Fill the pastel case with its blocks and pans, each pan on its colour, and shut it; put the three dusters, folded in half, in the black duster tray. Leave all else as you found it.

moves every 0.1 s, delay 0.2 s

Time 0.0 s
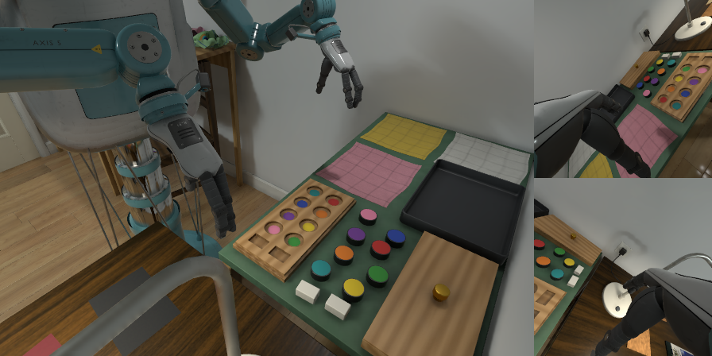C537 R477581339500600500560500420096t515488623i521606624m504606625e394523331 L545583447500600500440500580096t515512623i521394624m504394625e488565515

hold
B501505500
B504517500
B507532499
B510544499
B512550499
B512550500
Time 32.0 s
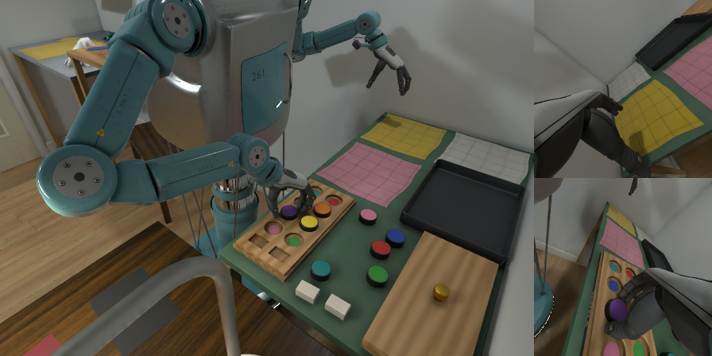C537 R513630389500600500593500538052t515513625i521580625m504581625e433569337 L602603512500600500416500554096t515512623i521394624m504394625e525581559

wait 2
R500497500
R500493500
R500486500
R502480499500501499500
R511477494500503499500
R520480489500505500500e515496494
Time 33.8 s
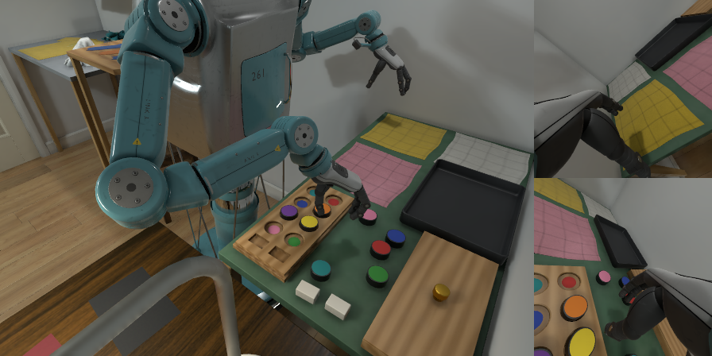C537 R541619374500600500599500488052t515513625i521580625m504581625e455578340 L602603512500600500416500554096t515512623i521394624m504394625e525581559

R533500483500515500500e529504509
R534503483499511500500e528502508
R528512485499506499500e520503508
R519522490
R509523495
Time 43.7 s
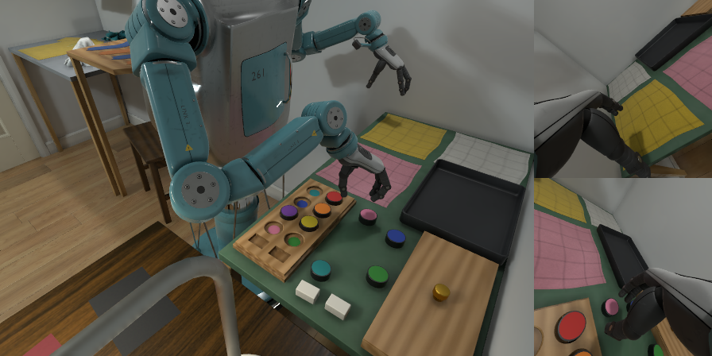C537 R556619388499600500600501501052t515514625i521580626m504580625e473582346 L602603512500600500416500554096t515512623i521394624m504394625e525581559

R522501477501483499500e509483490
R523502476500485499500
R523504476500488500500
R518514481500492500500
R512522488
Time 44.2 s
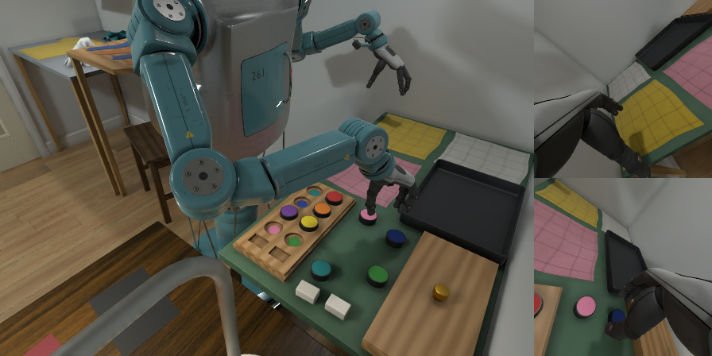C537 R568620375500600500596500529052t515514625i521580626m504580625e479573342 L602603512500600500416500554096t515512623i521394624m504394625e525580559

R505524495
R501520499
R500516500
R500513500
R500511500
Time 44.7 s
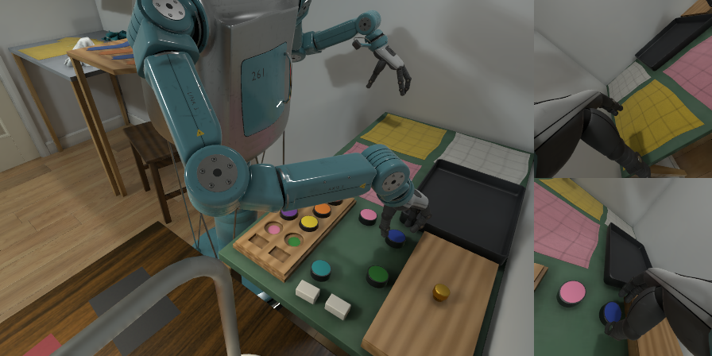C537 R572630371500600500594500534052t515514625i521580626m504580625e481576345 L602603512500600500416500554096t515512623i521394624m504394625e525580559

R500508500
R500504500
hold
hold
Rt500505500i500497500m500497500
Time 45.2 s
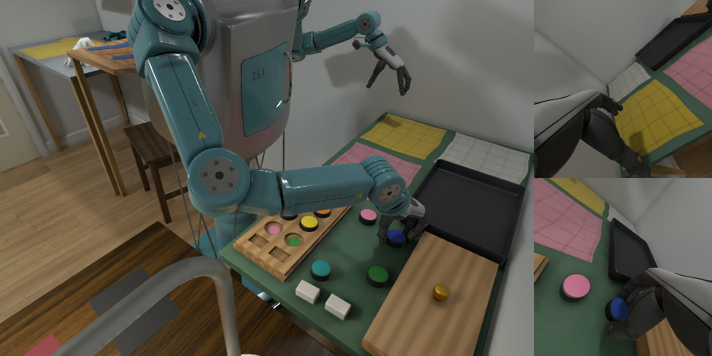C537 R572634371500600500594500534052t515514625i521580626m504580625e481577346 L602603512500600500416500554096t515512623i521394624m504394625e525580559

Rt500507500i500494500m500495500
hold
Rt500505500i500494500m500495500
Rt500504500i500493500m500495500
Rt500504500i500493500m500495500
Rt500499500i500498499m500495500
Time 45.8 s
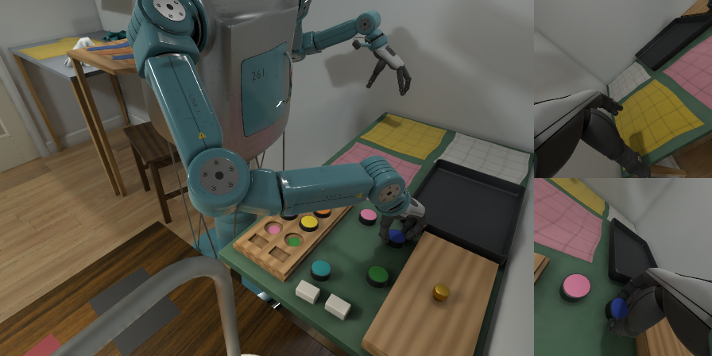C537 R572634371500600500594500534038t515521625i521573626m504573625e481577346 L602603512500600500416500554096t515512623i521394624m504394625e525580559

Rt500503499i500496499m501500500
Rt500508498i499494498m500499499
Rt501513498i499492499
Rt501513498m500497499
Rt501512498i500492498
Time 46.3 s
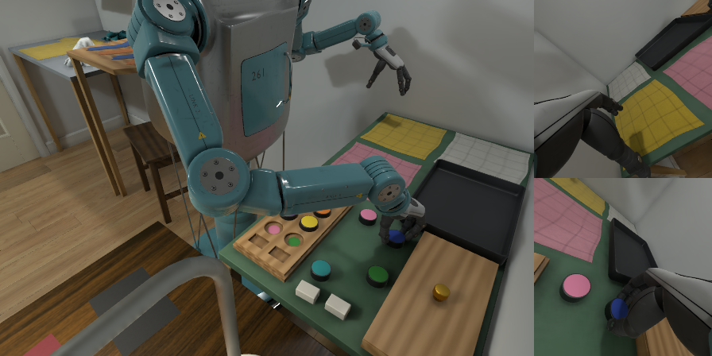C537 R572634371500600500594500534036t515521624i521571626m504571625e481577346 L602603512500600500416500554096t515512623i521394624m504394625e525580559

Ri500491498
hold
hold
R500497500
R500493500
R500486500
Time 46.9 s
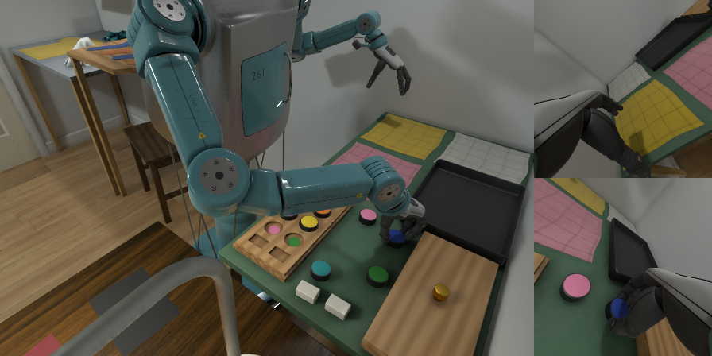C537 R572634371500600500594500534035t515521624i522571626m504571625e481577346 L602603512500600500416500554096t515512623i521394624m504394625e525580559

R499480501
R496473502
R491470505
R479477512500501500500
R468488518500502500500
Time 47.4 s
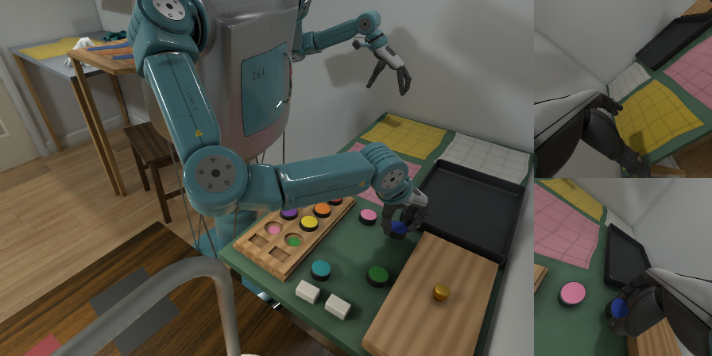C537 R571624371500600500594500534035t515521624i522571626m504571625e479574342 L603603512500600500416500554096t515512623i521394624m504394625e525580559

R462496521
R461499521501502501500e474503494
R461501522501502501500e475503495
R461501522500502500500e476504498
R461500522500502500500
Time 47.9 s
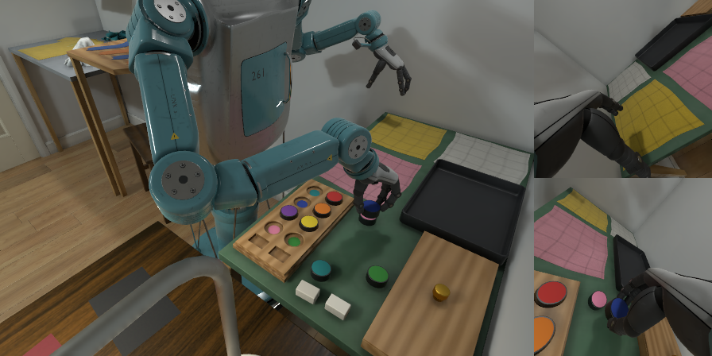C537 R553619381500600500595500531035t515521624i522571626m504571625e466575339 L602603512500600500416500554096t515512623i521394624m504394625e525581559

R461500522500503501500
R462501522
R463501522500501500500
R465505520500501500500
R470509517
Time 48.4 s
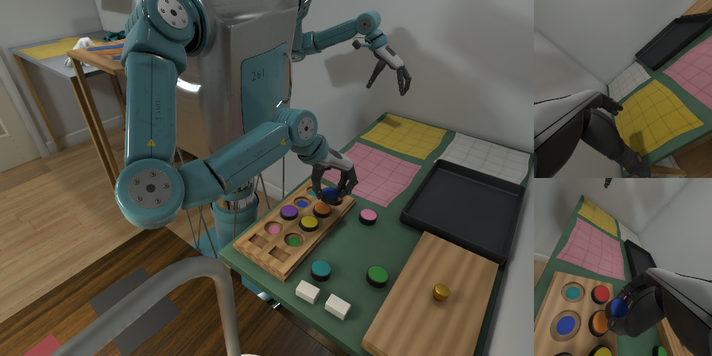C537 R533619394500600500596500527035t515521624i522571626m504571625e453578340 L602603512500600500416500554096t515512623i521394624m504394625e525581559

R481515510
R491519505
R498516501
R500510501
R500505500
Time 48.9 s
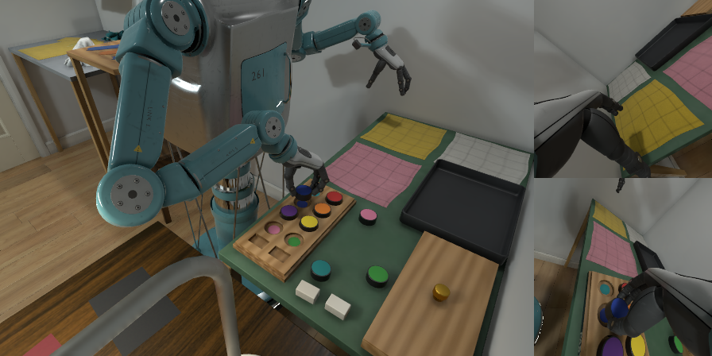C537 R522626400500600500597500526035t515521624i522571626m504571625e445581343 L602603512500600500416500554096t515512623i521394624m504394625e525581559

R500502500
hold
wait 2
R501501500
R501502501500500501500
R500503501t502511498
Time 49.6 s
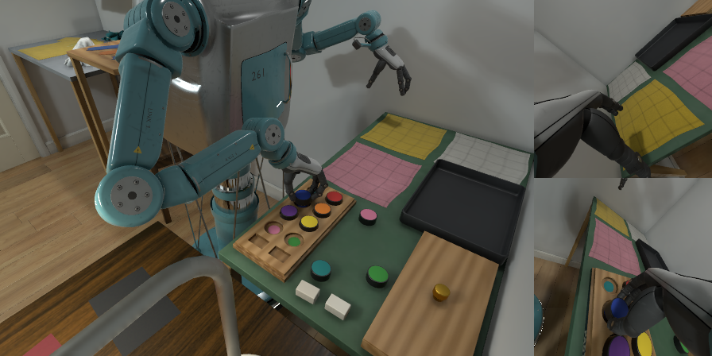C537 R522628400500600500597500526035t515521624i522571626m504571625e445582343 L602603512500600500416500554096t515512623i521394624m504394625e525580559

R500503500
R500503500
R500503500
R500503500
hold
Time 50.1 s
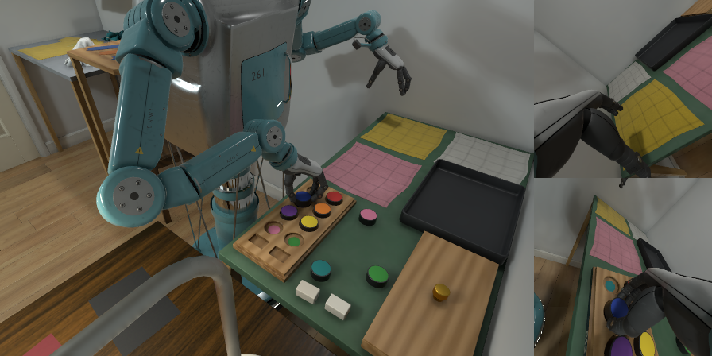C537 R522630400499600500597501526035t516521624i522571626m504571625e446582344 L602603512500600500416500554096t515512623i521394624m504394625e525581559

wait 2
Rt500506499i500496499m500499499
Rt499500500i500499500m500499500
Rt500499500i500501500m500501500
Rt500498500i500502500m500502500
Rt500498500i500502500m500503500
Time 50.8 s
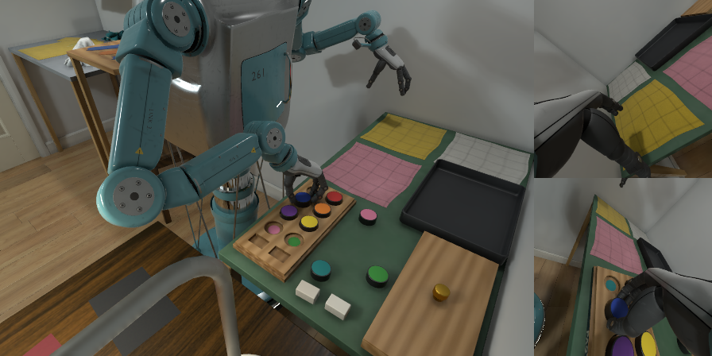C537 R522630400499600500597501526037t515520625i522572626m504572625e445582344 L602603512500600500416500554096t515512623i521394624m504394625e525581559

Rt500498500i500503500m500503500
Rt500495500i500506500m500506500
Rt500496500
Ri499504500
Ri499501500
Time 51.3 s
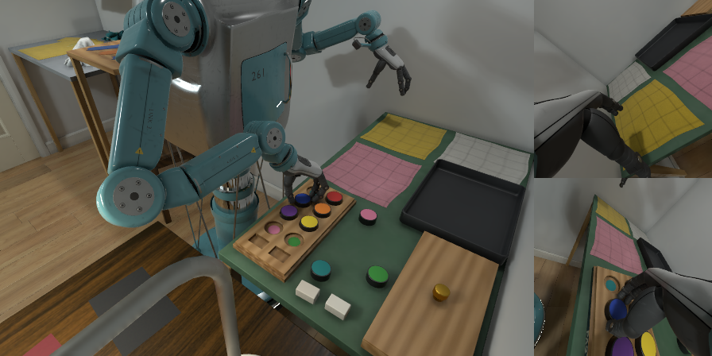C537 R522630400499600500597501526046t515516625i522577626m504577625e445582344 L602603512500600500416500554096t515512623i521394624m504394625e525581559

hold
hold
R500497500t500498500i500501500m500502500
R500493500
R500486499
R500480497
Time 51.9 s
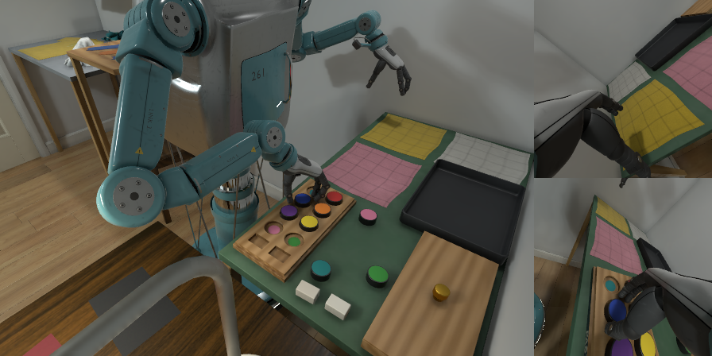C537 R522629400499600500597501526052t515513625i521580626m504581625e446582343 L602603512500600500416500554096t515512623i521394624m504394625e525581559

R501478487
R503480475500501500500
R504488463500502500500e489471480
R505496457501503500500e484469482
R505500455501503500500
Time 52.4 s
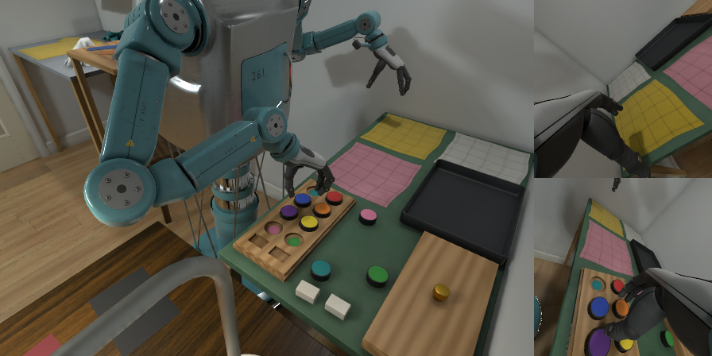C537 R523619390500600500597501525053t515513625i521580626m504581625e444573337 L602603512500600500416500554096t515512623i521394624m504394625e525581559

R505501454500503499500
R505501454500503499500
R505500454500503500500
R505501454500503500500
R505503456
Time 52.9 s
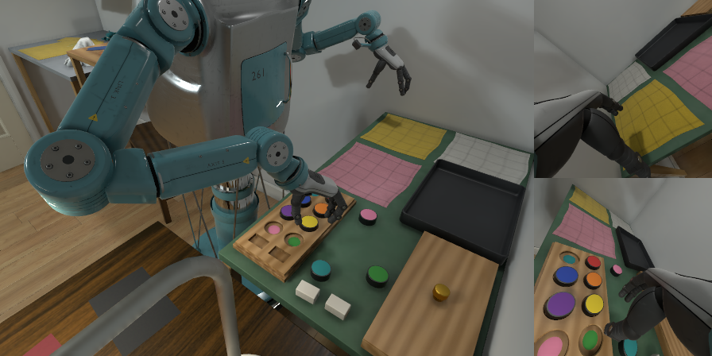C537 R525619366500600501598500519053t515513625i521580626m504581625e436560331 L602603512500600500416500554096t515512623i521394624m504394625e525580559

R504512465
R503521476
R501524488
R500522496
R500518500
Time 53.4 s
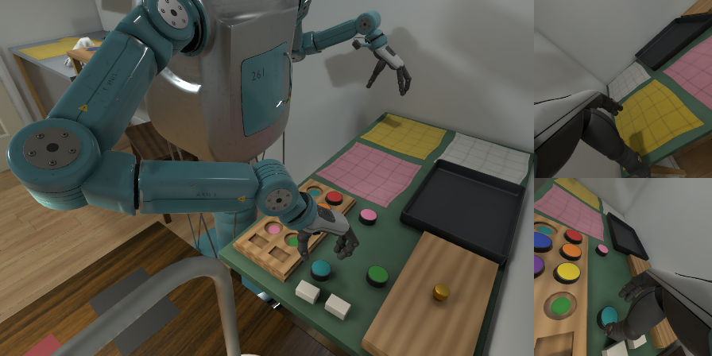C537 R527627350500600501598500518053t515513625i521580626m504581625e435559331 L602603512500600500416500554096t515512623i521394624m504394625e525580559

R500515501
R500511501
R500508500
R500505500
R500502500
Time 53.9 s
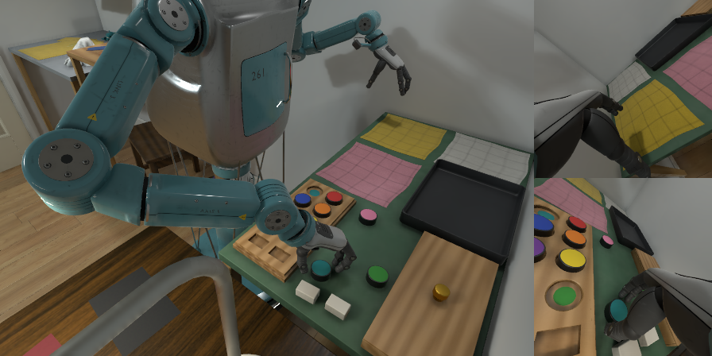C537 R527634350500600501598500518053t515513625i521580626m504581625e437562332 L602603512500600500416500554096t515512623i521394624m504394625e525580559

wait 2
Rt500505500i500495500m500495500
hold
Rt500505500i500495500m500495500
Rt500504500i500494500m500495500
Rt500504500i500494500m500495500
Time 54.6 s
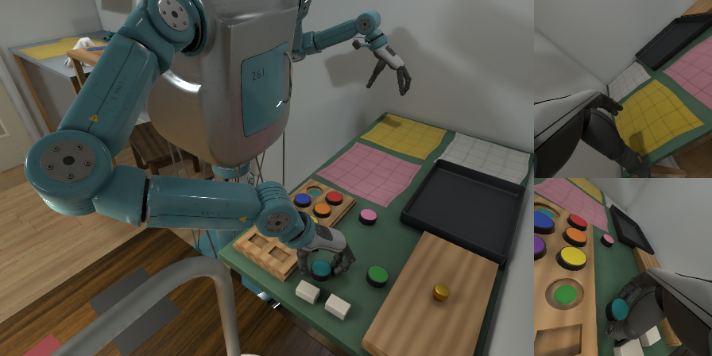C537 R527634350500600501598500518045t515516625i521576626m504577625e437562332 L602603512500600500416500554096t515512623i521394624m504394625e525580559

Rt500504500i500494500m500495500
Rt500501500i500498500m500495501
Rt500500499m500495500
Rt500503499i500496499m500500499
Rt500508499i500494499m500500499
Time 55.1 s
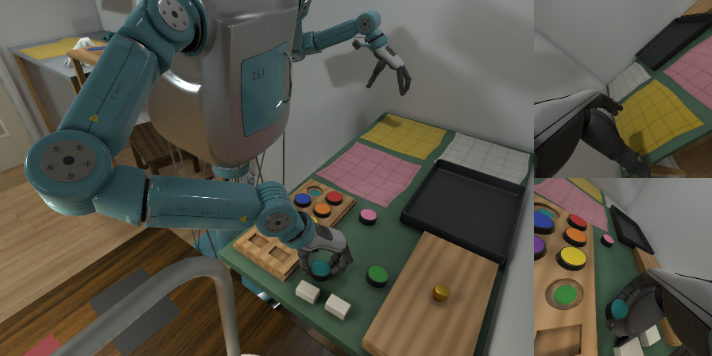C537 R527634350500600501598500518037t515518625i521571626m504570626e437562332 L602603512500600500416500554096t515512623i521394624m504394625e525580559

Rt500511499i500493499
Ri500494499m500499500
Rt501509499m500498500
Ri500493498
hold
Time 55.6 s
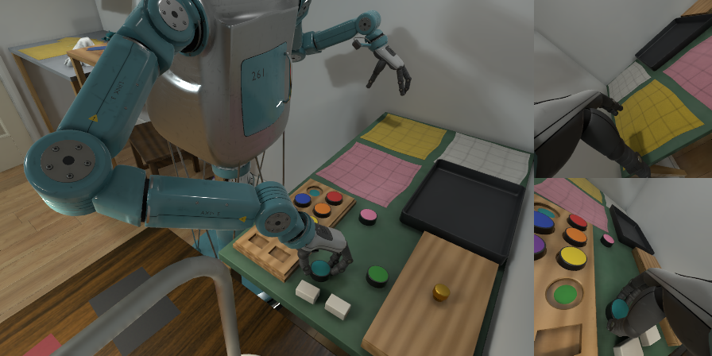C537 R527634350500600501598500518036t515520624i521570626m504571625e437562332 L602603512500600500416500554096t515512623i521394624m504394625e525580559

hold
R500497500m500498499
R500492500t502510499
R500484500t502510498
R500478501
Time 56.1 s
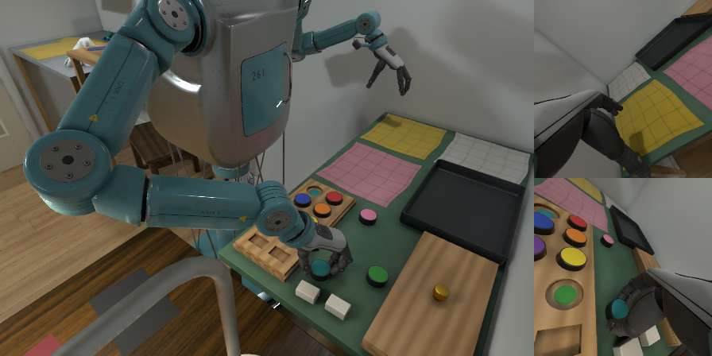C537 R527633350500600501598500518036t515520625i522570625m504570625e436562332 L602603512500600500416500554096t515512623i521394624m504394625e525580559

R500472506i499493498
R501470514t501510498i499492498m501497499
R502479527
R503490539500499500500t501511498
R503497545500498500500
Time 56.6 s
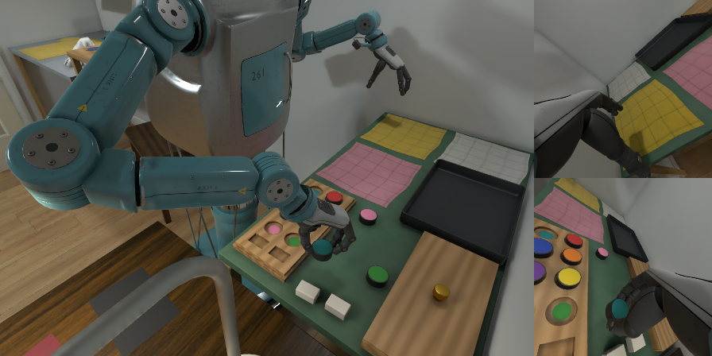C537 R528620356500600500598499518035t516520624i521570625m504570625e436558331 L602603512500600500416500554096t515512623i521394624m504394625e525580559

R503500547500497500500e518519505
R503501547500497500500
R504500546500497500500
R503500546
R503500546500498500500
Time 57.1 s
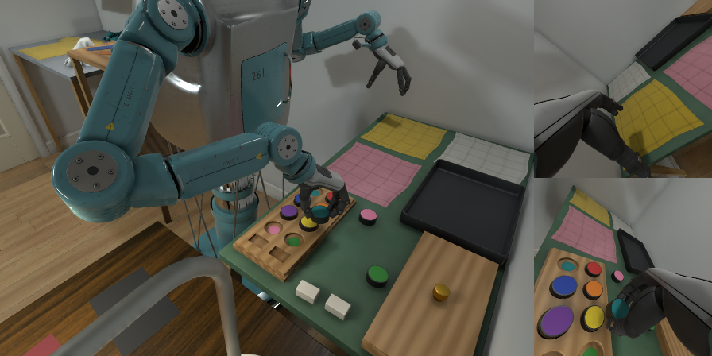C537 R530619380500600500597500522035t516520624i521570625m504570625e445569334 L602603512500600500416500554096t515512623i521394624m504394625e525581559

R503499546500497500500
R503500546
R503504543
R502508537
R501515524
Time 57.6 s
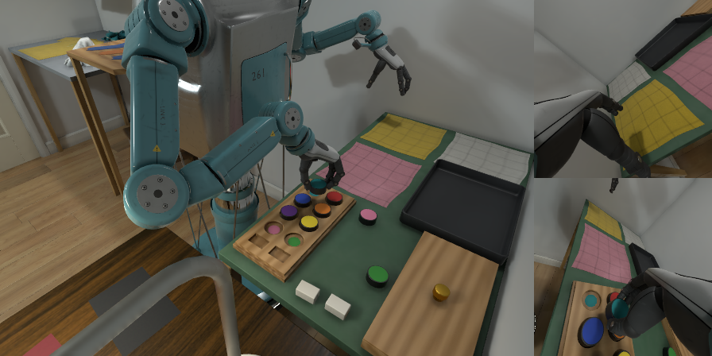C537 R531620405500600500597500525035t516520624i521570625m504570625e459584345 L602603512500600500416500554096t515512623i521394624m504394625e525581559

R500519511
R500516503
R500511501
R500505500
hold
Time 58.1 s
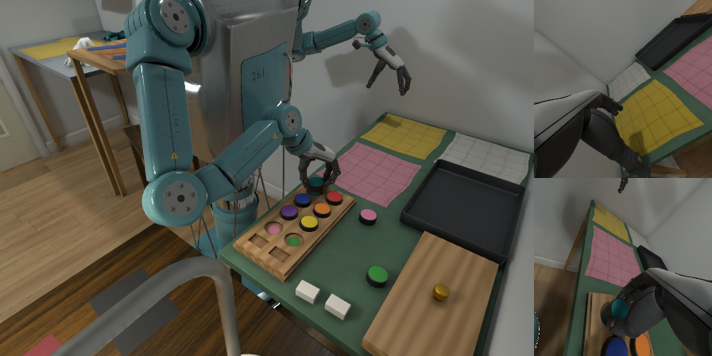C537 R532628411500600500597500525035t516520624i521570625m504570625e460590351 L602603512500600500416500554096t515512623i521394624m504394625e525581559

hold
R500500500
R500501500499499500500
R499502500
R499503500
R500503499
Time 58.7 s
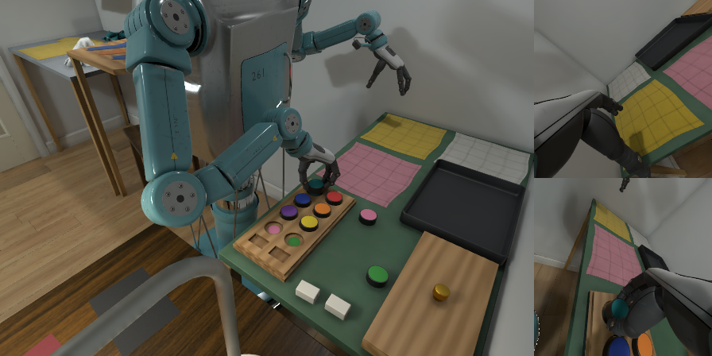C537 R532628411500600499597500526035t516520624i521570625m504570625e459590351 L602603512500600500416500554096t515512623i521394624m504394625e525581559

R500503499
R500503500
R500503500
R500502500
hold
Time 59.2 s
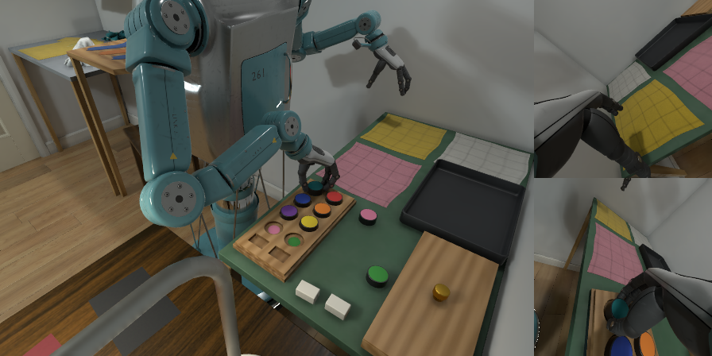C537 R532630411500600499597500526035t516520624i521570625m504570625e459590351 L602603512500600500416500554096t515512623i521394624m504394625e525581559

hold
Rt502509499i500494499m500498499
Rt500503500i500498500m500499500
Rt500499500i500501500m500501500
Rt499499500i500501500m500501500
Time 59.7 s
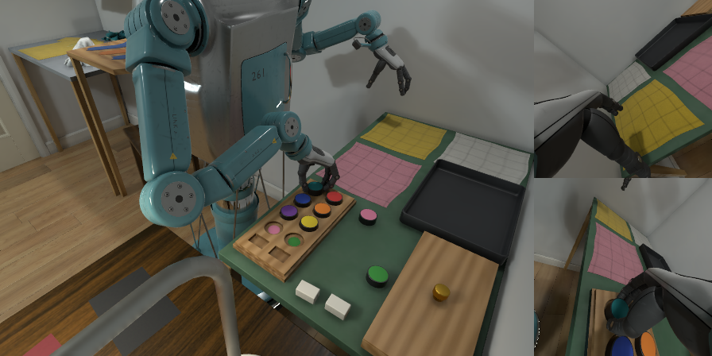C537 R532630411500600499597500526036t516520624i522570626m504570625e459590351 L602603512500600500416500554096t515512623i521394624m504394625e525581559

Rt500498500i500502500m500502500
Rt500498500i500502500m500503500
Rt500494500i500507500m500506500
Rt500496500m500506500
Rm500505500
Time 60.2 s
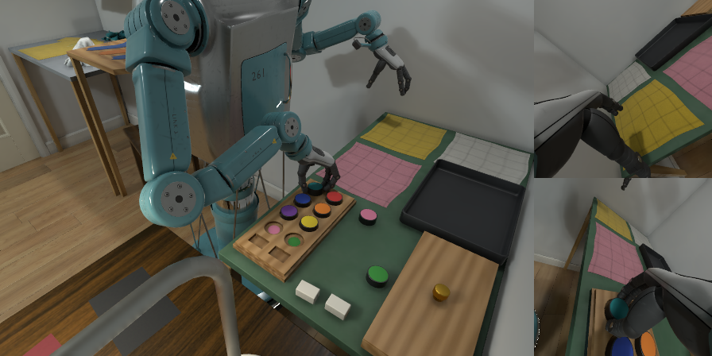C537 R532630411500600499597500526043t516516625i522574626m504574625e459590351 L602603512500600500416500554096t515512623i521394624m504394625e525581559

Rt499500500
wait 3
R500497500
R500492500e505496497
R500485500
R500479497
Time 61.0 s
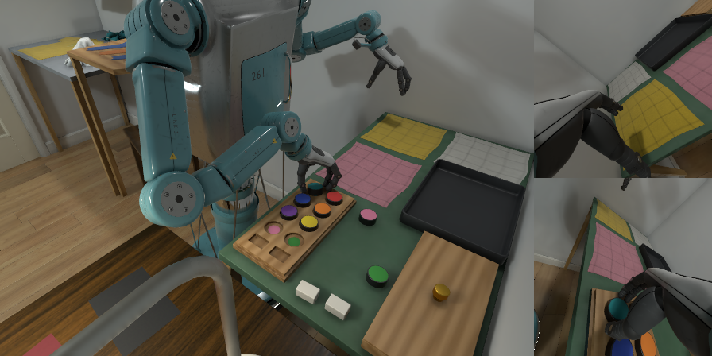C537 R532629411500600499597500526050t515514625i522579626m504579625e459589351 L602603512500600500416500554096t515512623i521394624m504394625e525581559

R500478486
R501480474500498500500
R501488463500494500500
R501496457500490501500
R500500454501487501500
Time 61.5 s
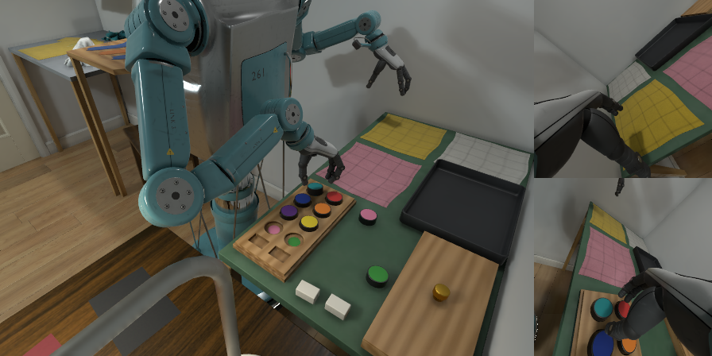C537 R532619403500600499596500528050t515514625i522579626m504579625e458581342 L602603512500600500416500554096t515512623i521394624m504394625e525580559

R500500453501486500500
R501500453500485500500
R501501453500485500500
R501501453500485500500
R500500454501484500500
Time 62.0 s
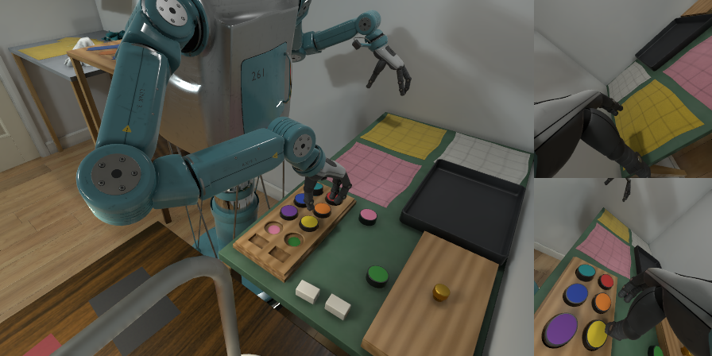C537 R532619379500600499586500551050t515514625i522579626m504579625e448564331 L602603512500600500416500554096t515512623i521394624m504394625e525580559

R500499454501484500500
R501500454500485500500
R501500455500486500500
R501500455500487500500
R501501454499491500500
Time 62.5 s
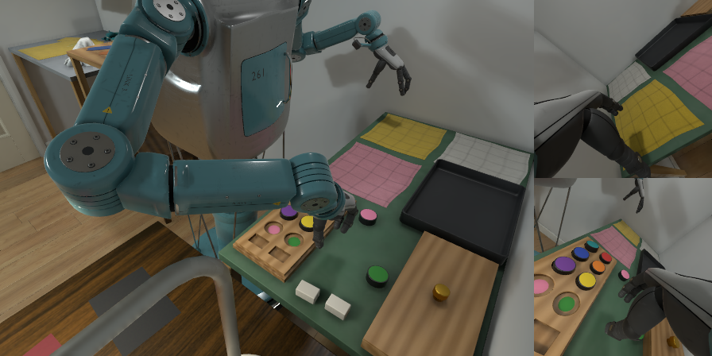C537 R532619354500600501569500573050t515514625i522579626m504579625e448559329 L602603512500600500416500554096t515512623i521394624m504394625e525580559

R500503456499495500500
R500511463
R500521474
R500524487
R500522496
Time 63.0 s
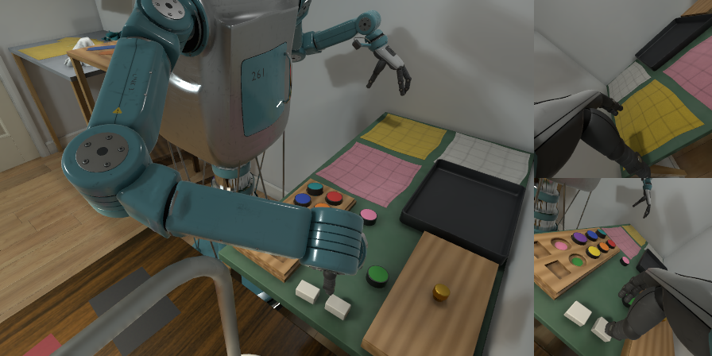C537 R532622332500600501560499580050t515514625i522579626m504579625e454561330 L602603512500600500416500554096t515512623i521394624m504394625e525580559

R500518499
R500516500
R500512500
R500508501
R500504500
